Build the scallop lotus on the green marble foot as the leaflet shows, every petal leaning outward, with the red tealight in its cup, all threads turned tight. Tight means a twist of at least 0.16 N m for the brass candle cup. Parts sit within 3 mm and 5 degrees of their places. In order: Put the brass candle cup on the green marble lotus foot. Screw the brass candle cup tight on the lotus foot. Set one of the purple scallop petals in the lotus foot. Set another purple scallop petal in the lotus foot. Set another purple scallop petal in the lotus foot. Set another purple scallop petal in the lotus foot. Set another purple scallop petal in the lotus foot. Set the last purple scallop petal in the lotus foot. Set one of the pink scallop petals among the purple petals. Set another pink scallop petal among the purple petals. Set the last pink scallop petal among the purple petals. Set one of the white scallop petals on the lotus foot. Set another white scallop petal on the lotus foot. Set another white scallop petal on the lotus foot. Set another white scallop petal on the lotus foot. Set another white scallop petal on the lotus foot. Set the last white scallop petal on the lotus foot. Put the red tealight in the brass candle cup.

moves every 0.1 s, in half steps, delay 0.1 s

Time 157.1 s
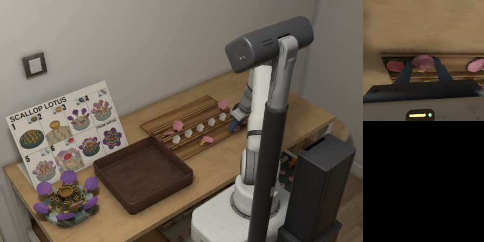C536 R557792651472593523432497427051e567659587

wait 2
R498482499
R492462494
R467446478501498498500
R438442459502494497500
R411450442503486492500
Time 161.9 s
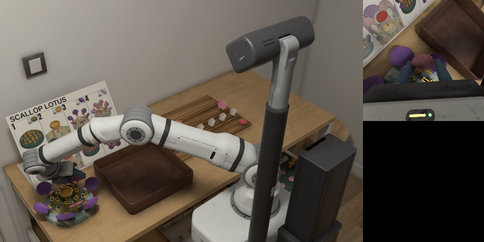C536 R403772550536578552593468483051e466689516

hold
hold
hold
hold
R500500500
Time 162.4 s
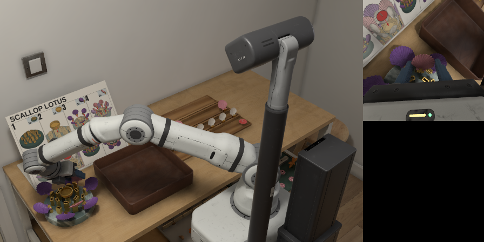C536 R403772550536578551593468483051e467689516

R500498500
R500490500
R501486498
R501490498
R500496500
hold
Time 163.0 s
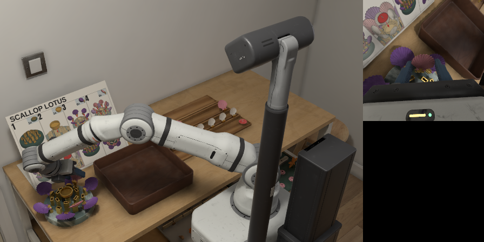C536 R403770549536578551593468483051e467688516

hold
R502502501
R502506501502502497500
R500508503505502496500
R499510502
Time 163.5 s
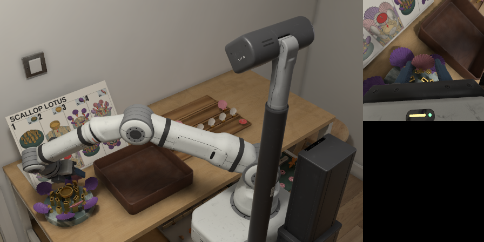C536 R403771550538577551593467482051e467689516

R501508498
R501510498
R500512500
R500516500498500499500
R498500499500500500500
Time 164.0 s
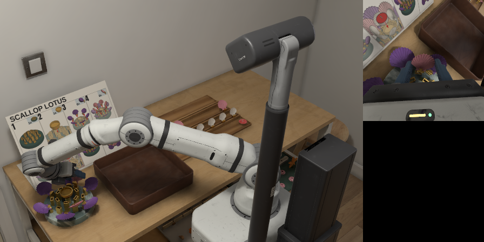C536 R403772550538576553592467481051e466691515

hold
hold
R502500501498500499500
hold
hold
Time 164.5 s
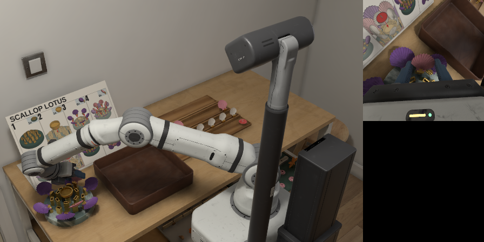C536 R403773550538576552592466482051e466691516

R501488498
R501480498
R501486498
hold
R500500500
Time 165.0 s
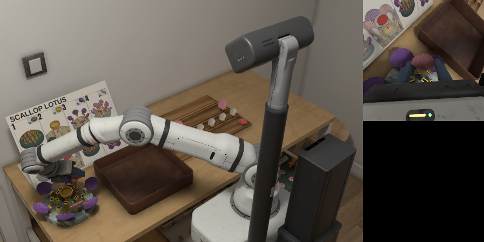C536 R403770550538576552592466482051e466690515

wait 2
R500502497
R498504496504498498500
R499506494507498498500
R499506494507498498500
R500506497
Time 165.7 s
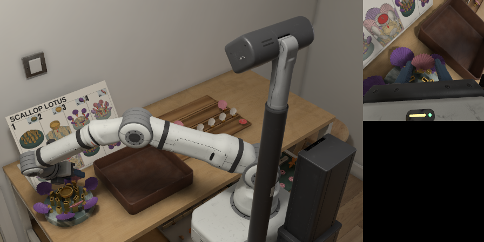C536 R403771549539574554592466481051e466691514

R500508500
R500510500
R500510500
R501512498
R501518498
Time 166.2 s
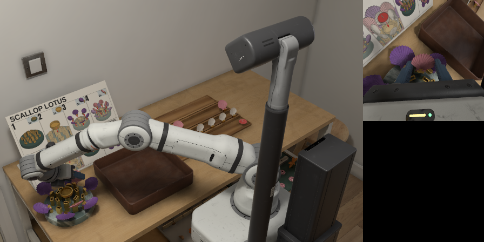C536 R403773549539573556592466481051e465693514

R498500499500500500500
R497498498
hold
hold
hold
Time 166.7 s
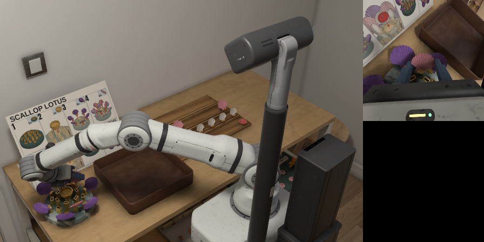C536 R403773549539573556592466481050e465693514

hold
R501490498497500500500
R501480498
R500484500500500500500
hold
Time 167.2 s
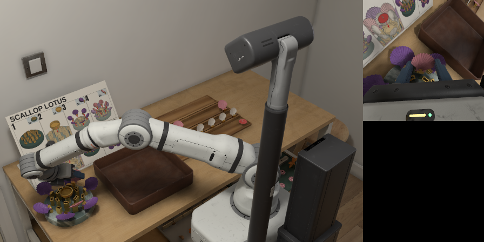C536 R403771549539574555592466482050e466691514

hold
hold
hold
R502502501504498498500
R502504504511494495500
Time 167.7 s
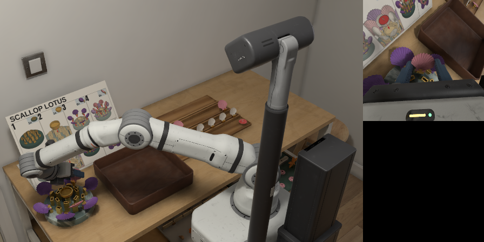C536 R403770549539573556592466481050e466691514

R504506505514494495500
R502506504512494494500
R503508502
R502510501
R500510500
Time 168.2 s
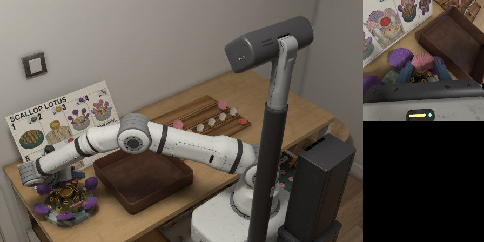C536 R404772550539566564591463482050e465694512

R500510500
R501510498
R501510498
R500510500
R500510500
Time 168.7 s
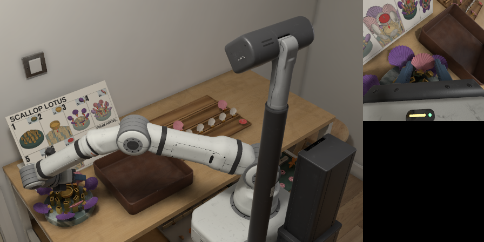C536 R404775550539566564591463482050e464695512

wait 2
R500500500
hold
R500500500502500501510
R500500500502500501508
R500500500500500500500
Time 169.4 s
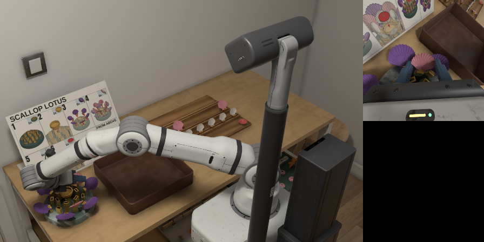C536 R404776550539566564591464482050e464696512

hold
R501498498
R495488489
R489474477
R490450466
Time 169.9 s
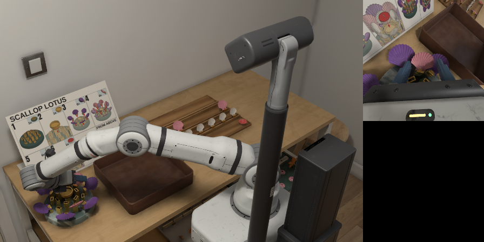C536 R403775549539566564591464482058e464696511

R503430462500502500504
R538436493499504504500
R573460529498506509500
R597482557497512518500
R603498566495518524500
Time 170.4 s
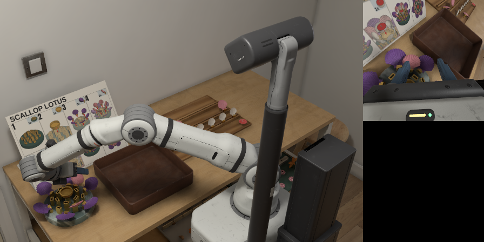C536 R410762546538568563592467480062e470681510

R604508571493524530500
R601512572491530536500
R601514572490532537500
R600514571488534536500
R598516572488536533500
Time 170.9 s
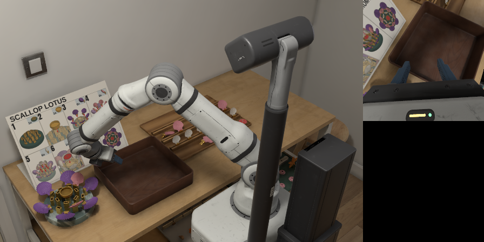C536 R437764565529581551591492460062e489656524

R598516572486536532500
R598514572486538529500
R598514572486538529500
R598514572484538528500
R598514572483540527500
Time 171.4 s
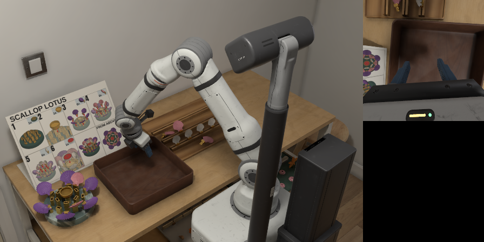C536 R464769584517593532572511431062e508644538

R598512572482540524500
R597514571482540521500
R597514571480540520500
R598514572479542519500
R598512572478540516500
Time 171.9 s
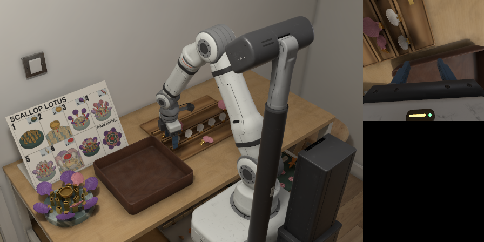C536 R491773604502599511539509408062e525641554

R598512572479538515500
R597514571482532511500
R595514570485526507500
R585516563490518503500
R571518552494510501500
